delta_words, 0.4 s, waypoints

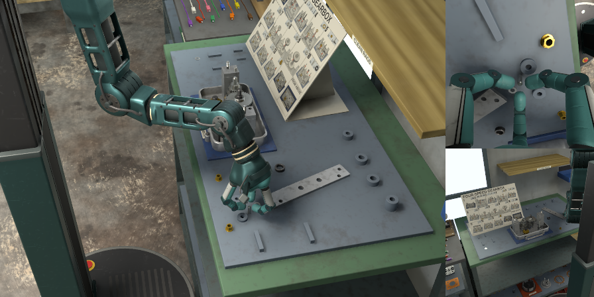R 53 1047 969, 0 100 0, -75 0 66, 18, tips 0 -17 137, 15 9 137, -15 9 136. Base. Camera 1941, -1 66 75, 100 1 0

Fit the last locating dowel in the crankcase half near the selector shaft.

R down 8 away 1 tipaway 0 close 13t500506500i492496500m506496500 B500500500
